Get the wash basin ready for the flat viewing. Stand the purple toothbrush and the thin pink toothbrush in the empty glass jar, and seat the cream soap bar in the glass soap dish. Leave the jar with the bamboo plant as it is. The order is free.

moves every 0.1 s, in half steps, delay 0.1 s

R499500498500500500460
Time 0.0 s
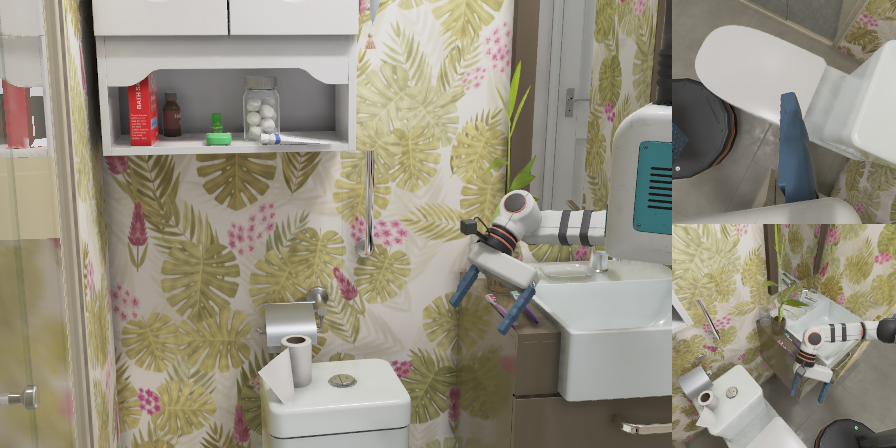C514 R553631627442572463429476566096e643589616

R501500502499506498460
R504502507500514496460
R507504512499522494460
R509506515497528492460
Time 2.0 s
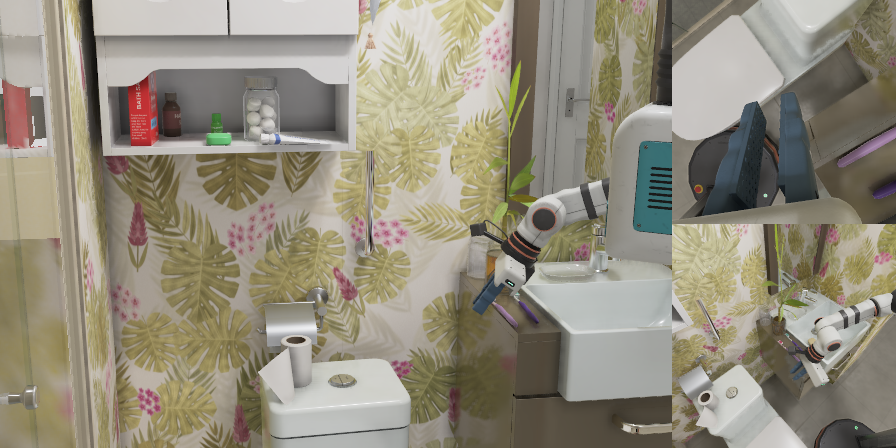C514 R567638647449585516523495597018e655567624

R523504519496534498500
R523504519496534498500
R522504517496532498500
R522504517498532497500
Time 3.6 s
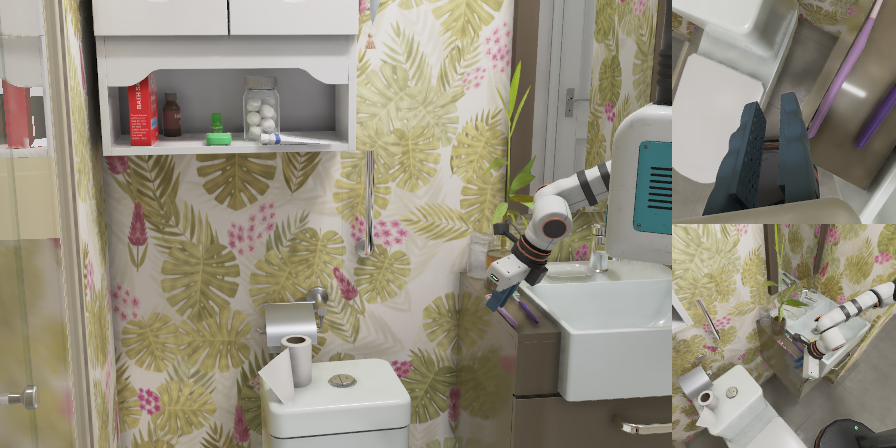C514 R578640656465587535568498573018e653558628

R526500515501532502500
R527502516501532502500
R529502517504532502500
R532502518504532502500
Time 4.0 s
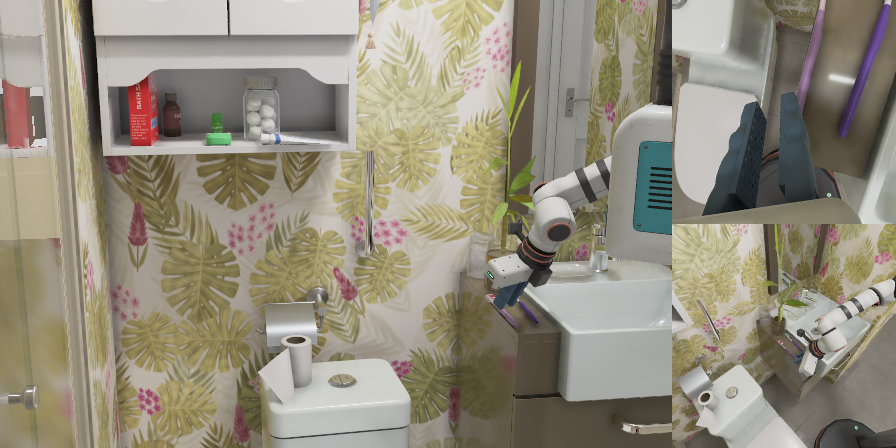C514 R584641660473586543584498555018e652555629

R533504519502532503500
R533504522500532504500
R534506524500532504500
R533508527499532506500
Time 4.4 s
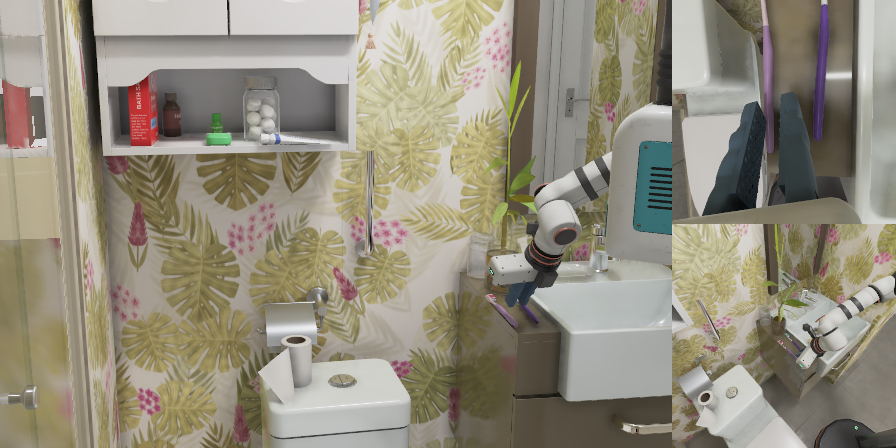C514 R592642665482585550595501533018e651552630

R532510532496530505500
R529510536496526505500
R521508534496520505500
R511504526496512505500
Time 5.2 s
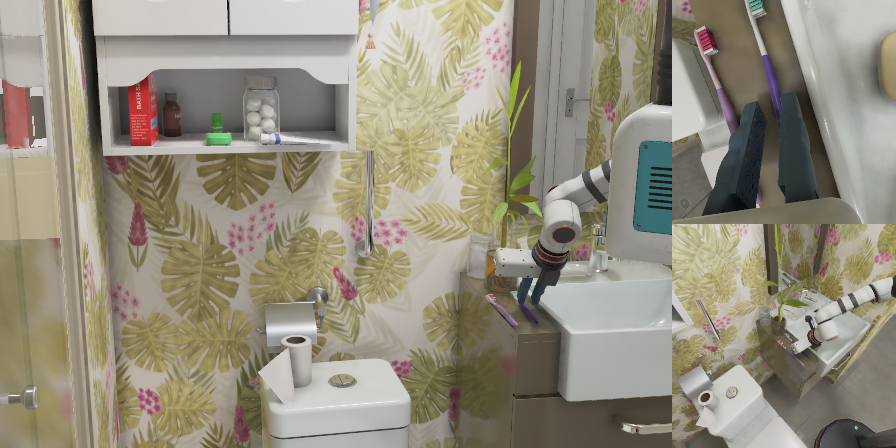C514 R600645676489586549599508508018e653555629

R499498498
hold
R499500506
R498500520496500500500
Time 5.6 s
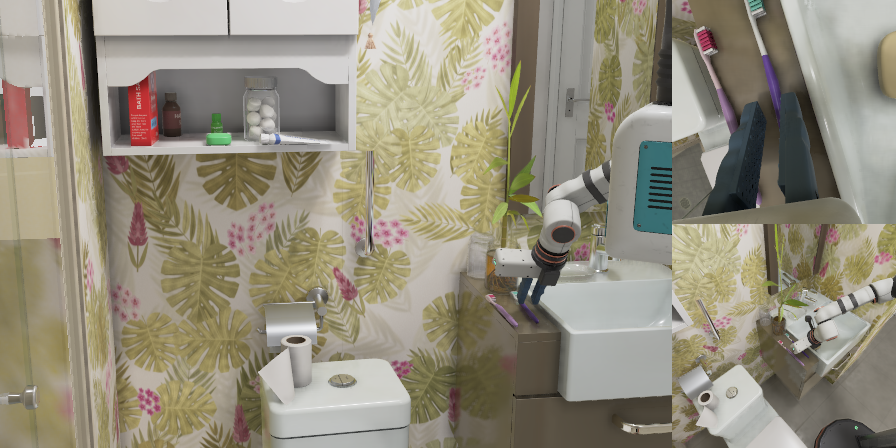C514 R600645676490586549599508508018e653555629

R498506527496502500500
R500514526498502501500
R498516520
R498512513500500500482
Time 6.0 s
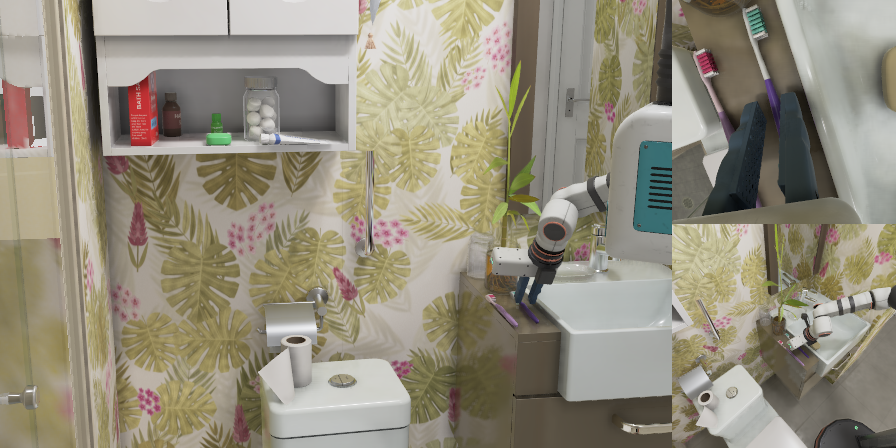C514 R600647682490588547599509506018e654564626

R496506505
R493500500
R494500499
R496500498
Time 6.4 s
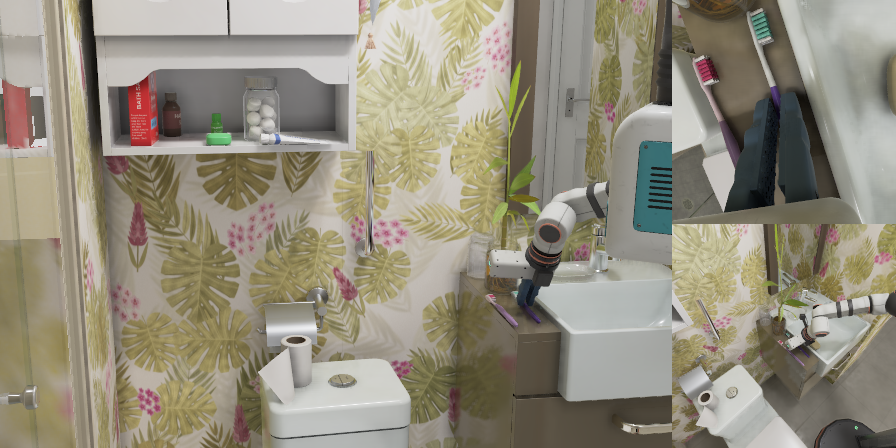C514 R599648683490588547599508506008e653569624

hold
hold
R499498498
R501494490
R500486481499502503500
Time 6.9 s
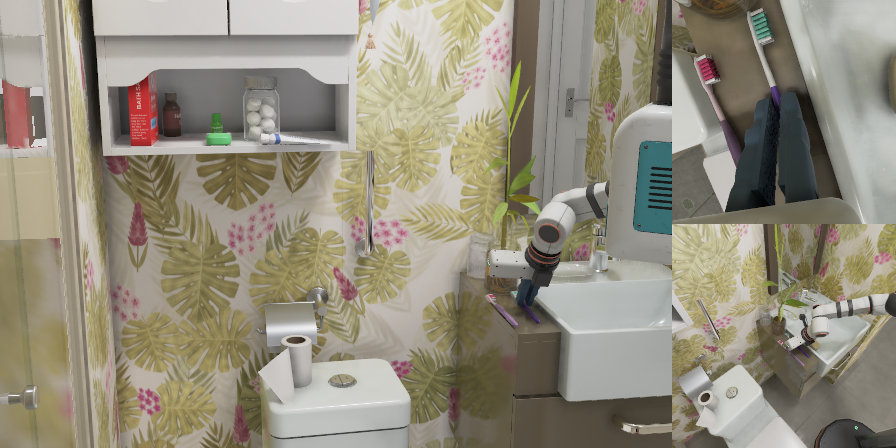C514 R598648683490588547599509506007e653570624

R495480477497510511500
R489476479494518518500
R480478482492522521500
R473482486490522525500
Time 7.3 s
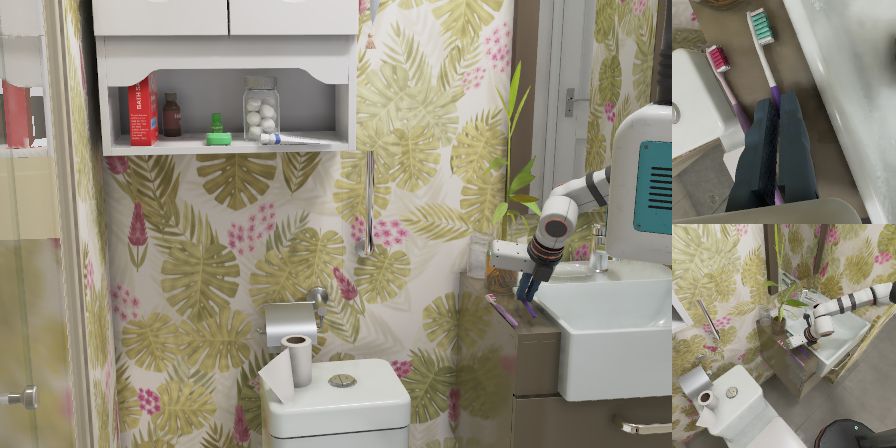C514 R597644679485588546598518496007e654560627

R469484488491522527500
R469486491491522527500
R467486492491522527500
R463486493491520527500
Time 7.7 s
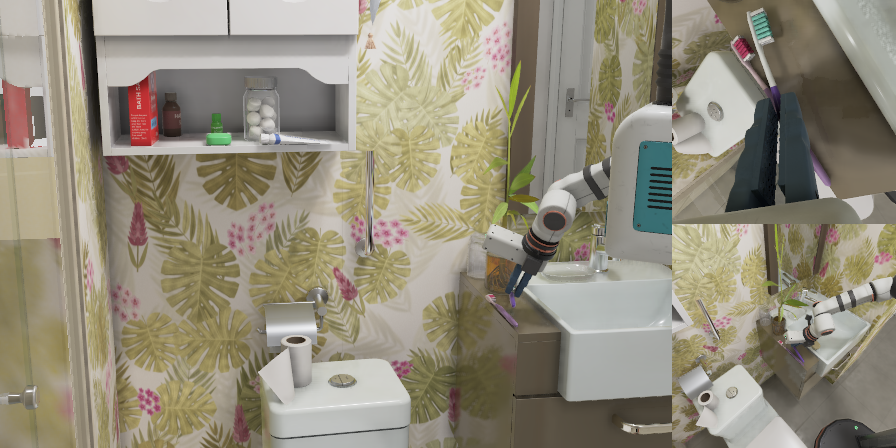C514 R590641677475587542590537478007e652556629

R461486491491520527500
R460486489489518528500
R461486486487518529500
R461486486487518529500
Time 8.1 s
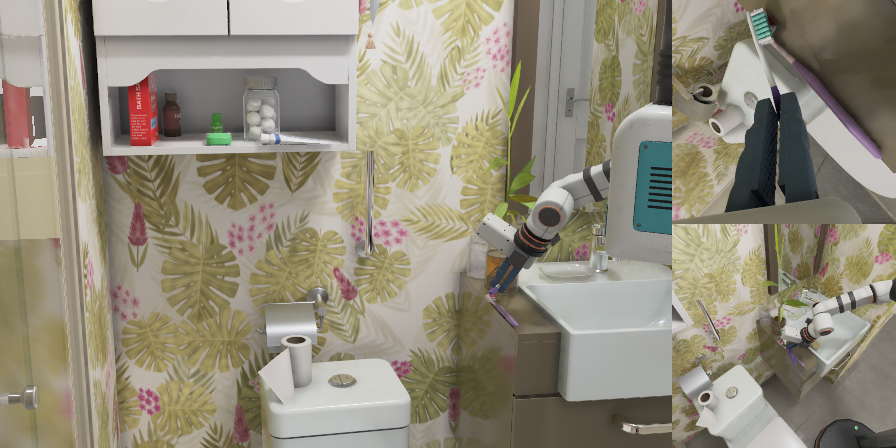C514 R582638675463584540576552461007e653558628

R464490484486516527500
R466492483484516527500
R469492484484516527500
R473494484484516527500
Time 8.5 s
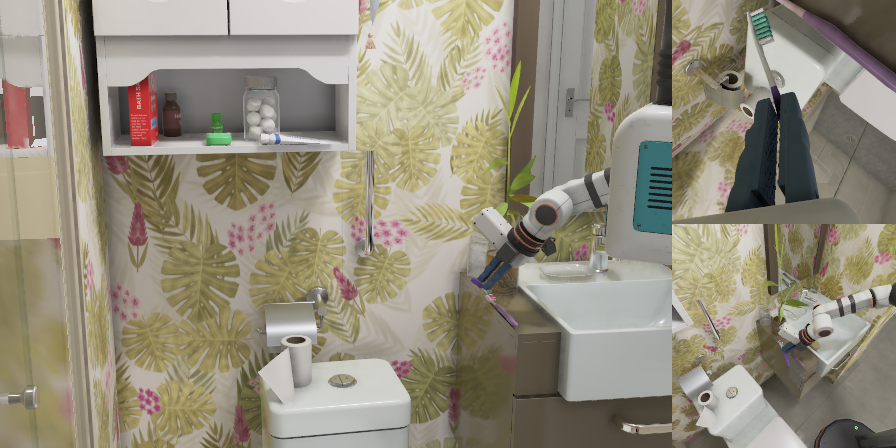C514 R574636673451579536558560445007e654562627

R476496484482516528500
R476496484481516526500
R476496484482516525500
R477496486482516525500
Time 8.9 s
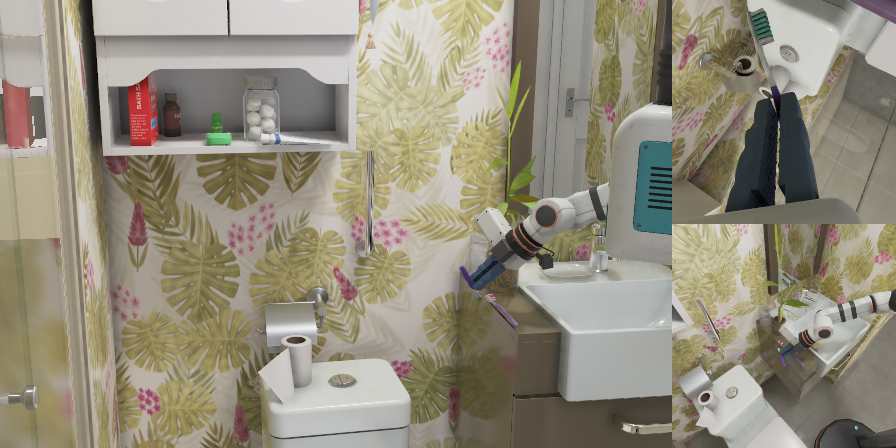C514 R569635670439573532537561430007e655567624

R478496488480518524500
R480494491480518524500
R480494491480516524500
R481494493480516524500
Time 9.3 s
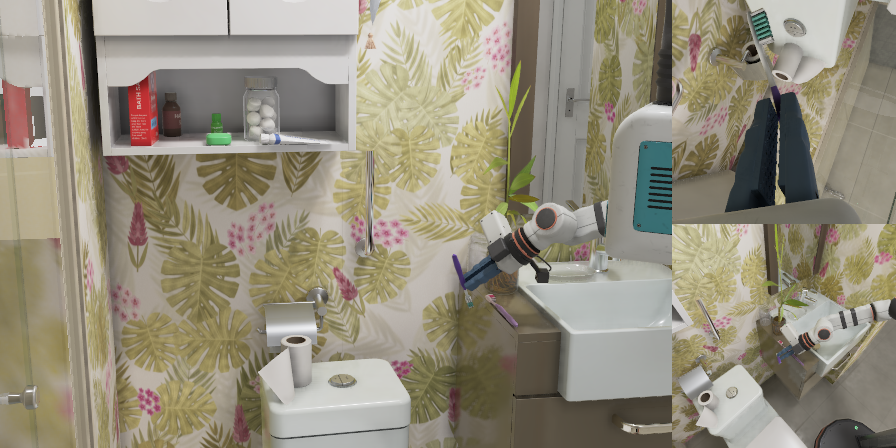C514 R564634668430565530516554418007e656573621

R482494494480518524500
R482494494479518523500
R482494497479516523500
R483494499479516523500
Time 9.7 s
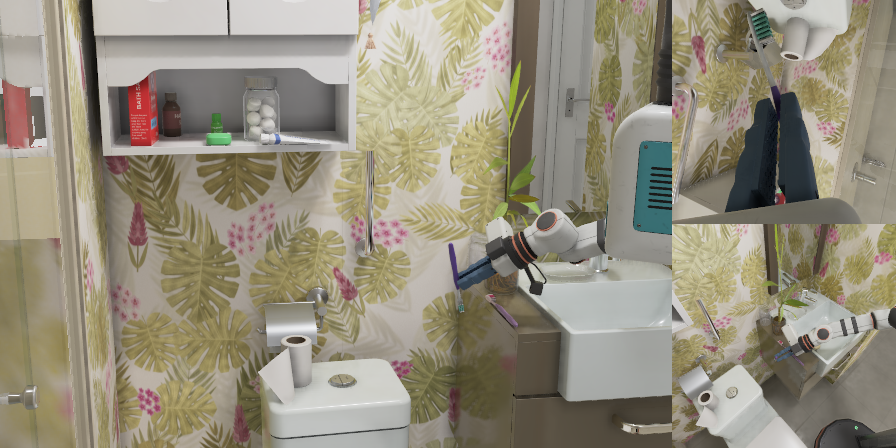C514 R561633667423557529496541409007e655580617

R484492501479516523500
R486492504479516523500
R487490506479516523500
R487490506479516523500
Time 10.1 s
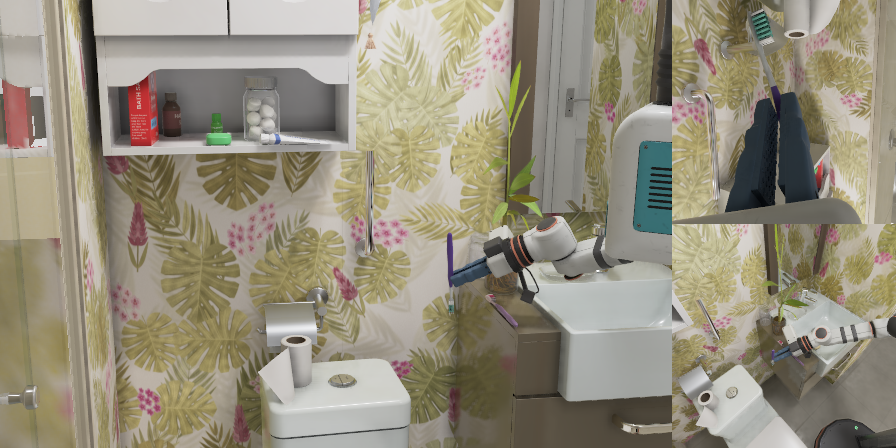C514 R558631668417548530478522405007e653586613

R488488507477514524500
R488488512477514524500
R490488514479514523500
R490486514480514524500
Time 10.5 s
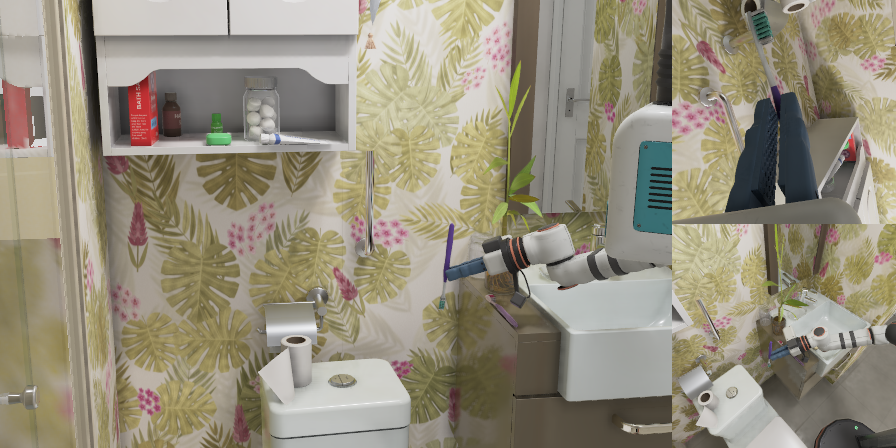C514 R555629671413538532466500406007e651591610

R491486515478514525500
R489486516478514525500
R492486517478512525500
R492486517480512524500
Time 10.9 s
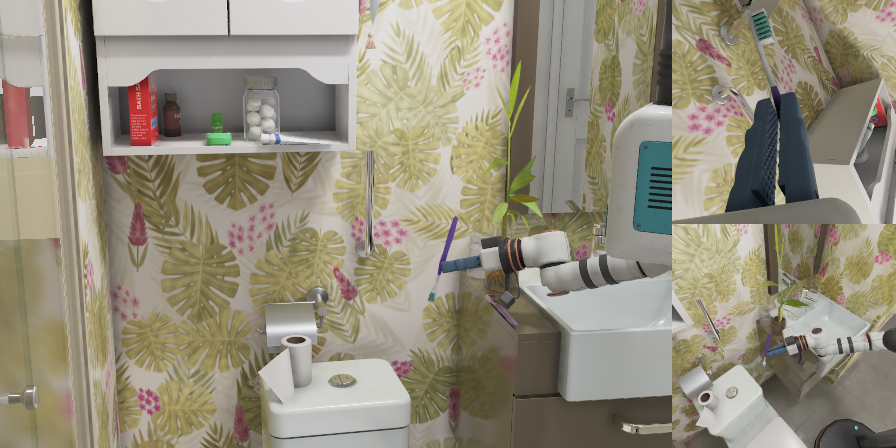C514 R553626674410526535459477412007e647595607

R493486519480512524500
R493486519478512525500
R493486519479512527500
R494484520481514526500
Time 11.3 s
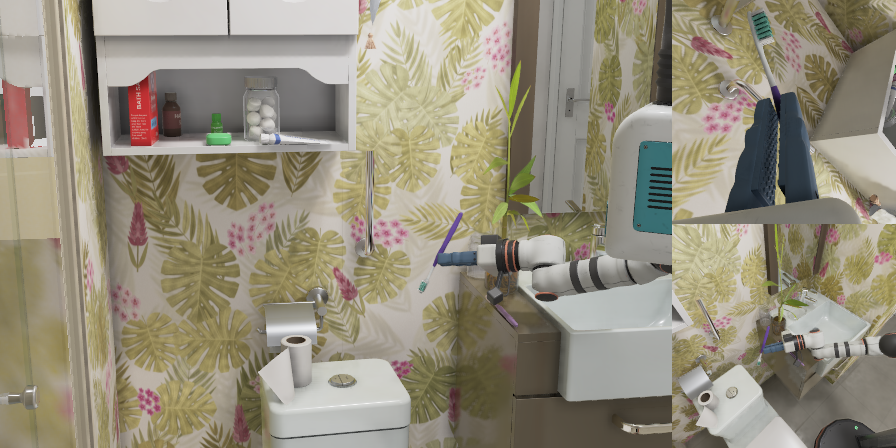C514 R552623679409514540459454421007e642598606

R494484520481512526500
R494486518479512527500
R495486519479512527500
R495486519482512528500
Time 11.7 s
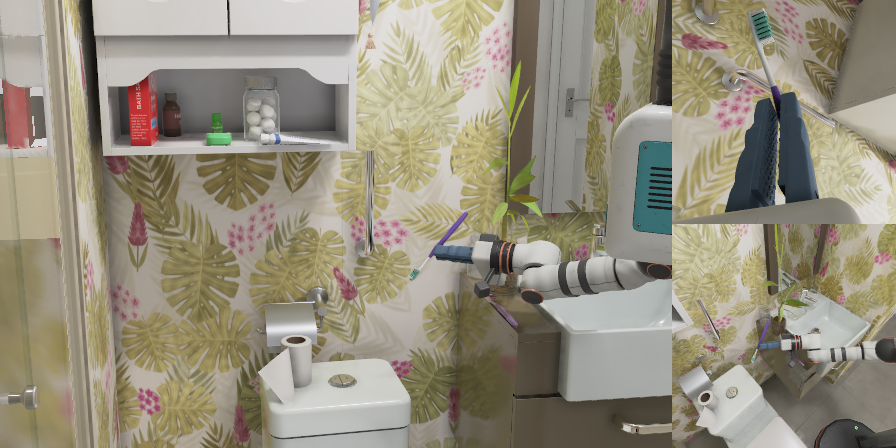C514 R550620684412502547463434434007e637600605

R497486518482512528500
R497486518482510528500
R497486518482510528500
R500486519482512528500
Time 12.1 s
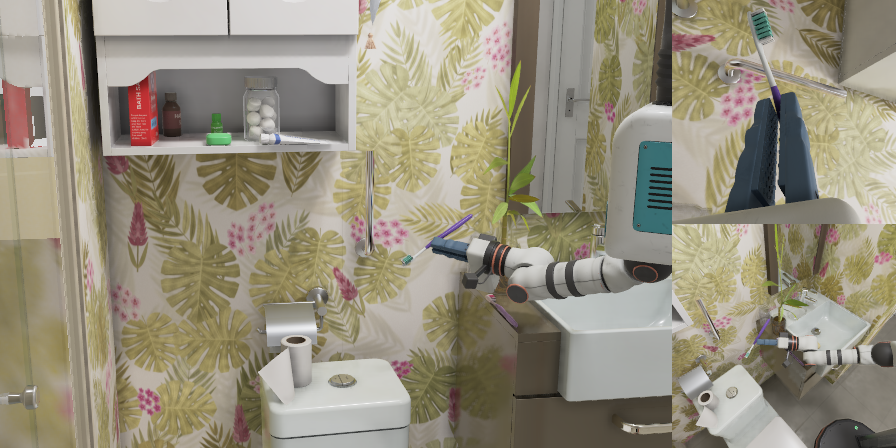C514 R550617689417491554475419447007e631601605

R499486517483512529500
R501486516484512531500
R502486518485512528500
R502486518485510528500
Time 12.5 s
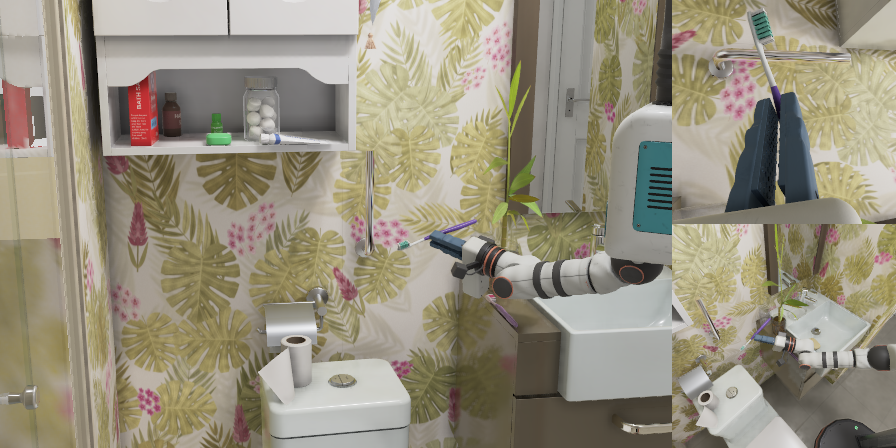C514 R550615693425480563491409460007e626602604

R503486517484510531500
R505486516486512530500
R505486516486512530500
R505486516486512530500
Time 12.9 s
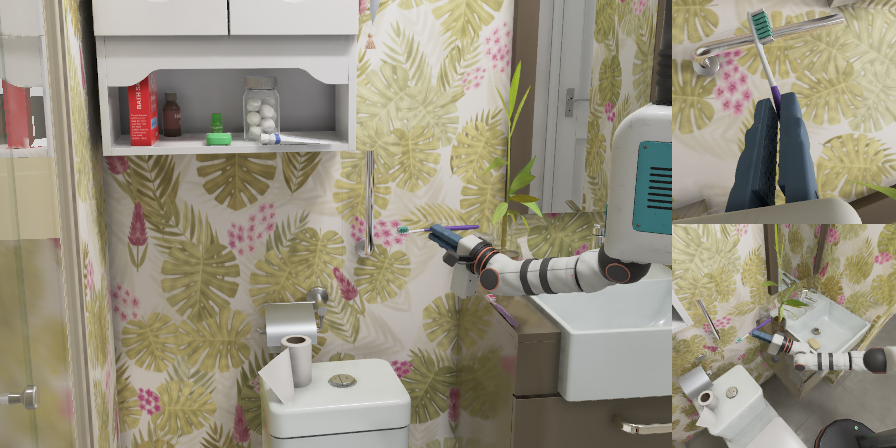C514 R551612697437472572510405471007e621602605

R508484516486512530500
R508484516487510532500
R508484516487510532500
R508484516487512532500
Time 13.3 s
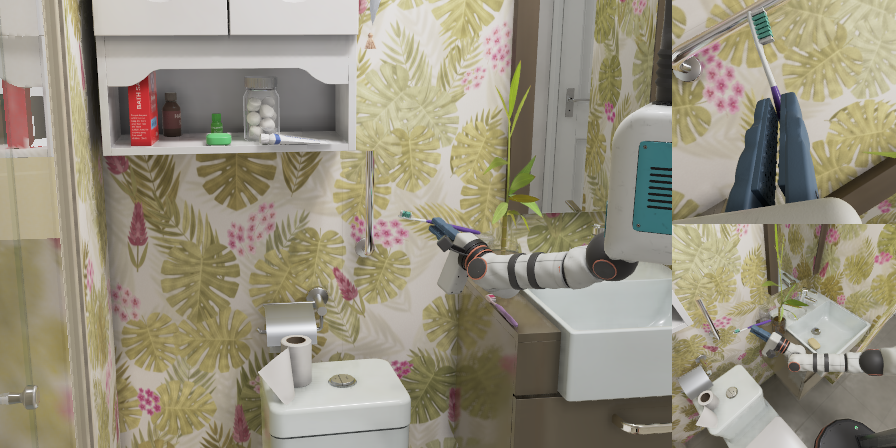C514 R552609702451466580531407480007e616601605

R509484515488512531500
R512484516488512531500
R512482516488512531500
R512482516488512531500
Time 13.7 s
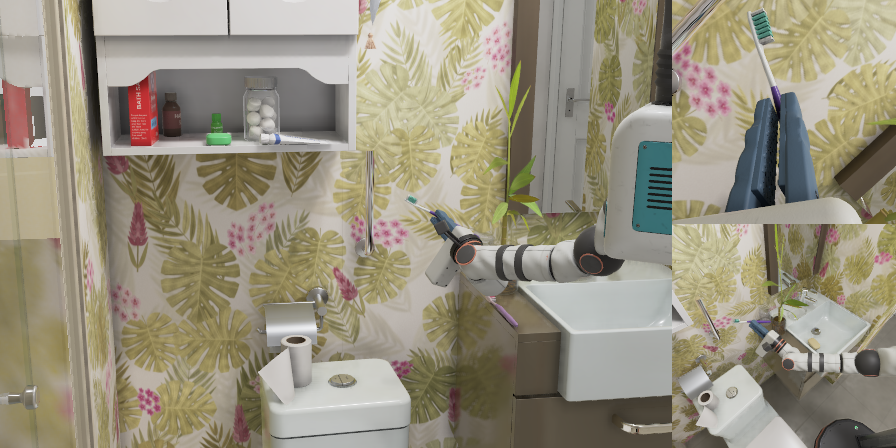C514 R554606706467464587551416484007e611599607

R512484516489510532500
R515484517489510532500
R517484516489512532500
R517482516489512532500
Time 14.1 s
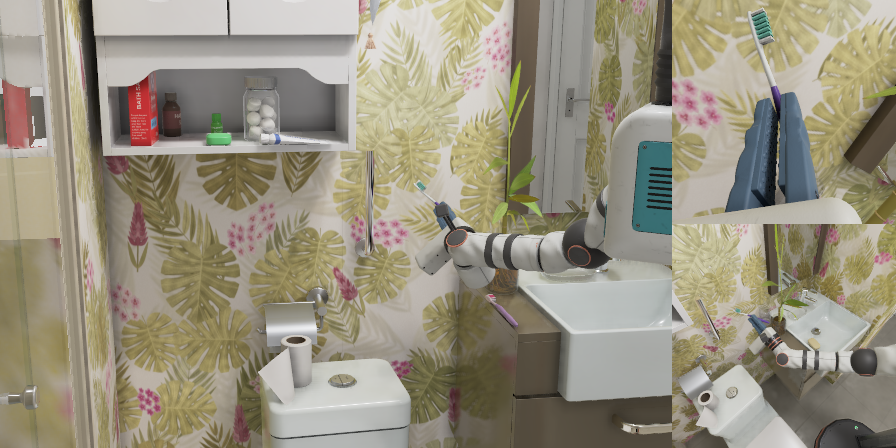C514 R557602710484465592570430486007e606596609

R517482516489512532500
R517482516491512531500
R518484515492512533500
R519484516492512533500
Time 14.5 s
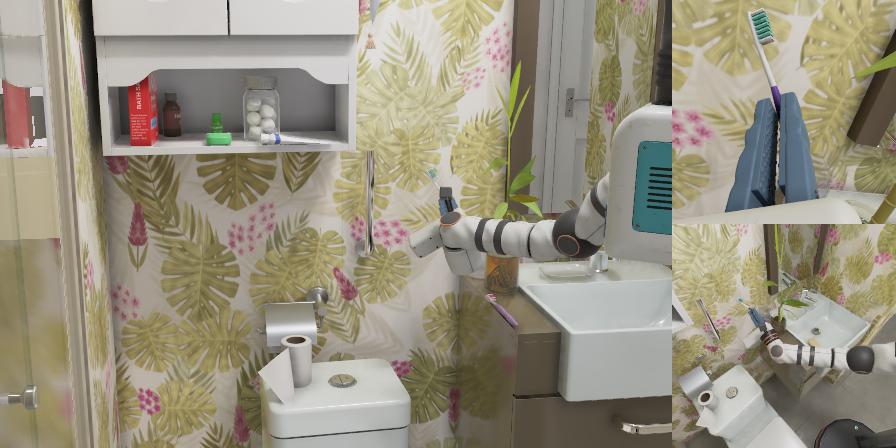C514 R561599714501470596584448483007e603592611

R519482516492510533500
R518484515493510530500
R513488506495506519500
hold
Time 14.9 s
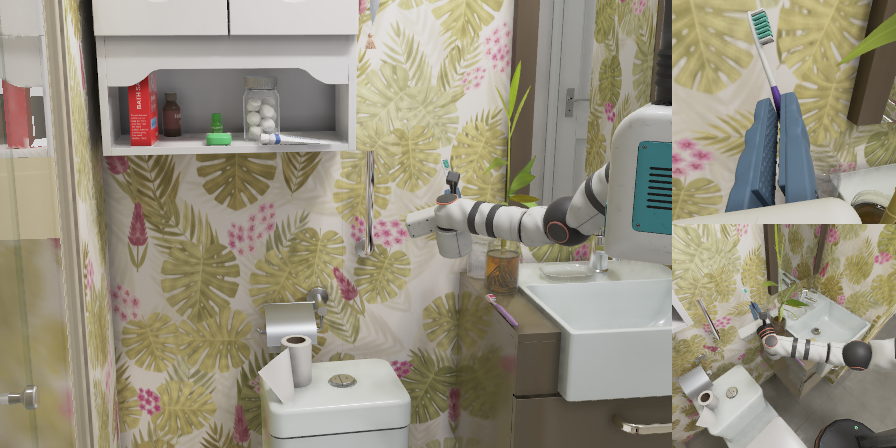C514 R565596718514478596592468479007e599588614

hold
hold
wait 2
R501496494
hold
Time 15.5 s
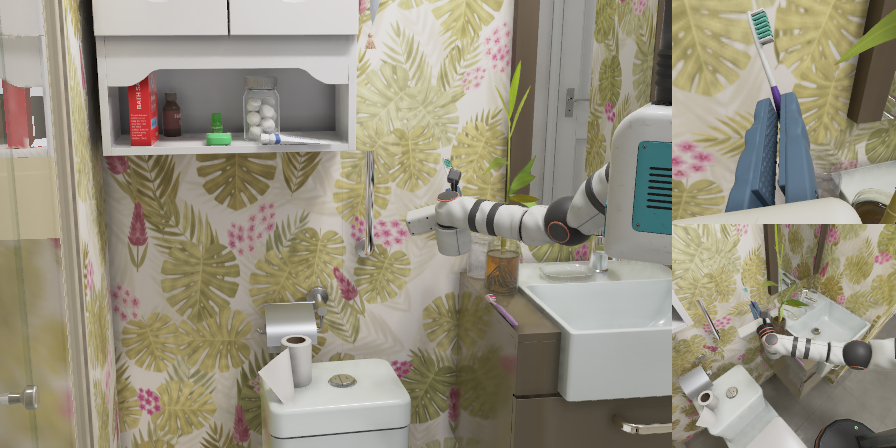C514 R565596718515478597593469479007e600588615

R501496494
hold
hold
R511490507497506514500
R521484515495512529500
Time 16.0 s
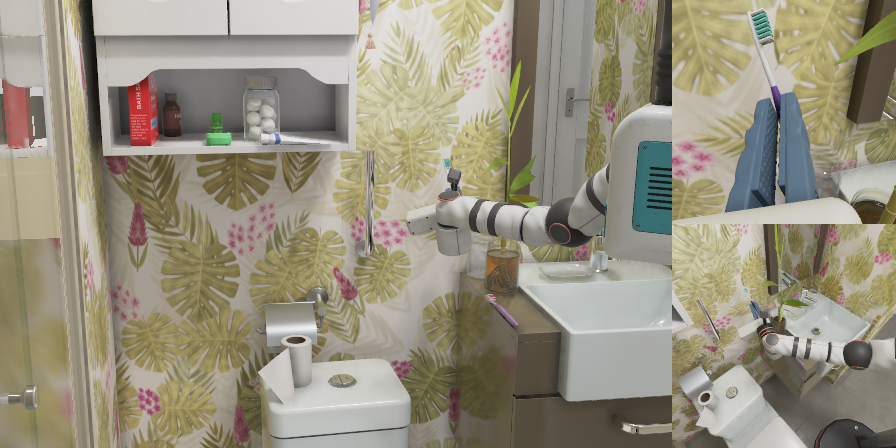C514 R565596718515478597593468479007e600588614

R521484515494514532500
R519486512494512528500
R513488506495506522500
R508490502497504514500
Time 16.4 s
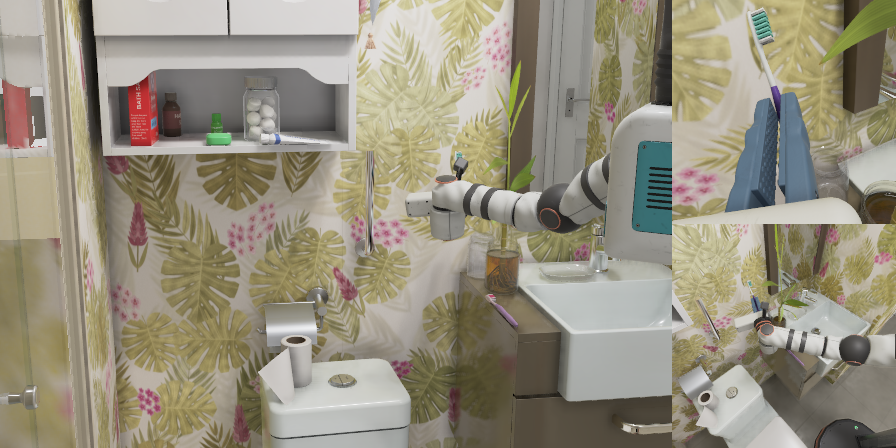C514 R569593722527487595595488471007e597582618

hold
hold
R501498497
hold
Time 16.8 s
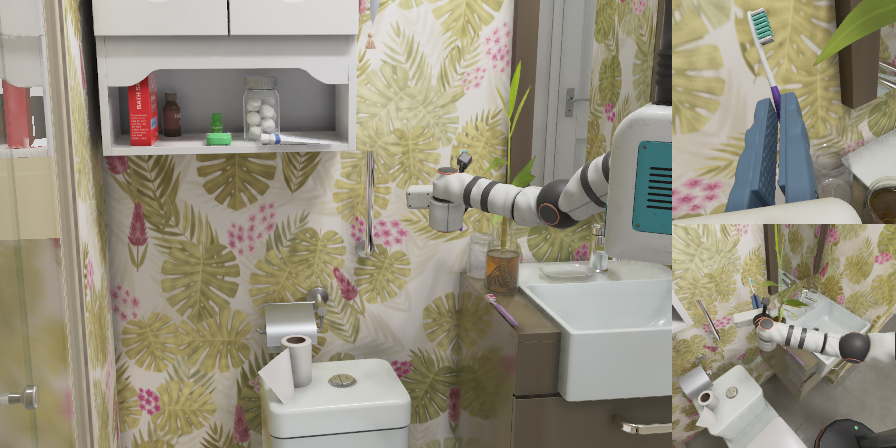C514 R570592723530490595595493470007e597581619

hold
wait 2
R501496494
Re506512501
Re508518502
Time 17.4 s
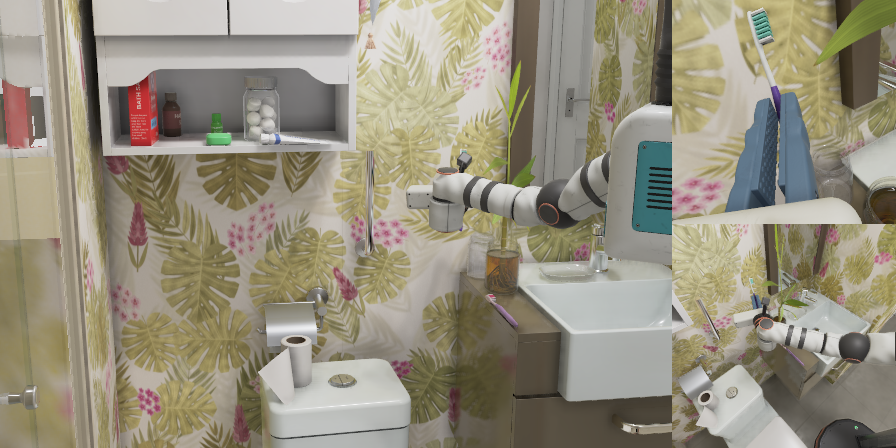C514 R570592723530490595595493470007e597581619

Re509520504
Re508520505
Re508522505
Re508524505
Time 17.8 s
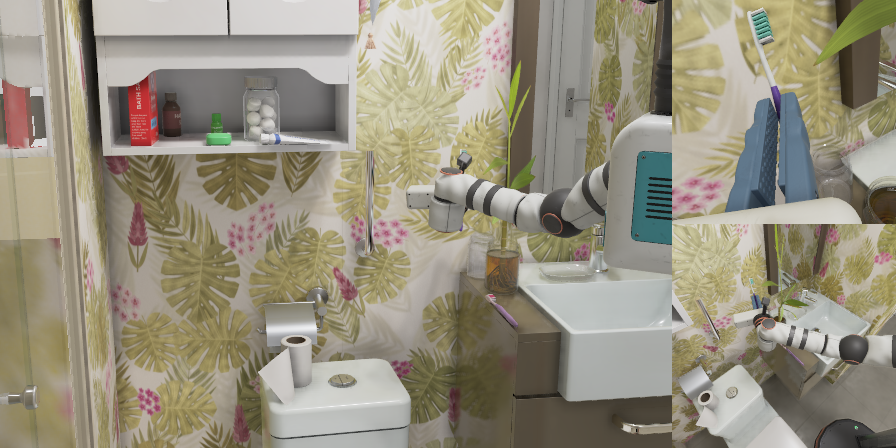C514 R570592722530490595595493470007e599586619

R501496497e509526506
Re509528506
Re509530506
Re509530506
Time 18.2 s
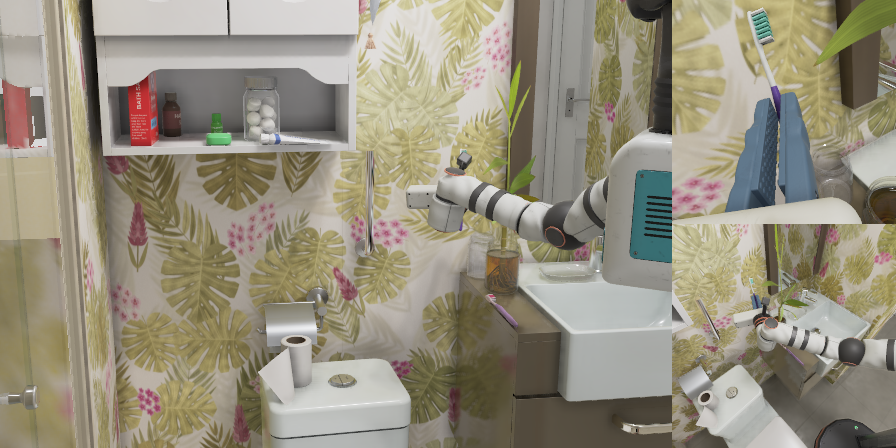C514 R570592723530491595595493470007e601592620

R502496496e509530506
R502496496503500501500e507530507
Re505530509
R501496497e505530509
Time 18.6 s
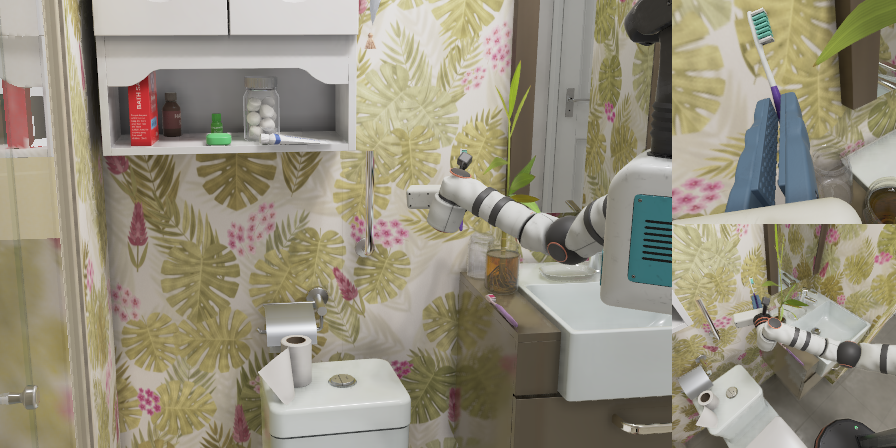C514 R570592722530490595595493470007e602599621

Re504530510
R501496497500500500500e503530508
Re501528509
Re501528509
